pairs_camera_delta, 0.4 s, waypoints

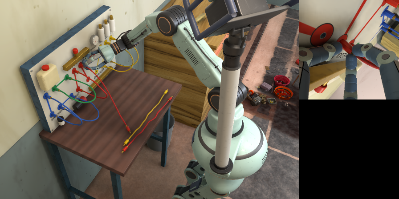R -314 -173 1442, -86 50 -11, 48 72 -49, 13, tips 0 -20 146, 10 8 147, -6 8 147. Base. Camera 1948, 1 -72 -70

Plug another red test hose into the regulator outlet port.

position x=-7 y=-4 z=+2 rotation rx=+0.4 ry=-0.9 rz=-1.2 grip=+10 thumb thumb_x=+0 thumb_y=+4 thumb_z=+1 index index_x=+8 index_y=+1 index_z=-1 middle middle_x=-14 middle_y=+2 middle_z=-1 | base forward=+0 left=+0 turn_left=+0.0
